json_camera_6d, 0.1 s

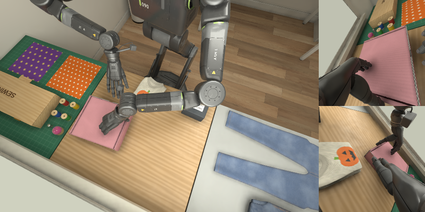R -204 -139 796, 1 27 96, -1 96 -27, 26, tips 55 104 74, 27 143 96, 4 148 109, -17 145 98, -40 123 85. L -216 87 721, 3 40 91, 96 -27 9, 96, tips 15 11 123, 21 -105 125, 4 -104 125, -13 -105 122, -28 -103 103. Base. Camera 779, -1 -37 -93
{"right": {"position": [-0.204, -0.139, 0.796], "rotation": [1.000, 0.003, -0.012, -0.006, 0.962, -0.274], "gripper": 0.026, "thumb": [0.055, 0.104, 0.074], "index": [0.027, 0.143, 0.096], "middle": [0.004, 0.148, 0.109], "ring": [-0.017, 0.145, 0.098], "little": [-0.040, 0.123, 0.085]}, "left": {"position": [-0.216, 0.087, 0.721], "rotation": [-0.279, -0.875, 0.394, 0.960, -0.267, 0.087], "gripper": 0.096, "thumb": [0.015, 0.011, 0.123], "index": [0.021, -0.105, 0.125], "middle": [0.004, -0.104, 0.125], "ring": [-0.013, -0.105, 0.122], "little": [-0.028, -0.103, 0.103]}, "base": [0.000, 0.000, 0.000]}

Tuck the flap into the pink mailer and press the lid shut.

{"right": {"position": [-0.204, -0.138, 0.796], "rotation": [1.000, 0.003, -0.012, -0.006, 0.962, -0.273], "gripper": 0.027, "thumb": [0.056, 0.104, 0.074], "index": [0.027, 0.144, 0.097], "middle": [0.004, 0.154, 0.102], "ring": [-0.017, 0.145, 0.097], "little": [-0.040, 0.123, 0.085]}, "left": {"position": [-0.214, 0.088, 0.725], "rotation": [-0.278, -0.877, 0.392, 0.959, -0.275, 0.066], "gripper": 0.096, "thumb": [0.016, 0.010, 0.123], "index": [0.021, -0.104, 0.125], "middle": [0.005, -0.102, 0.126], "ring": [-0.013, -0.105, 0.122], "little": [-0.028, -0.103, 0.103]}, "base": [0.000, 0.000, 0.000]}
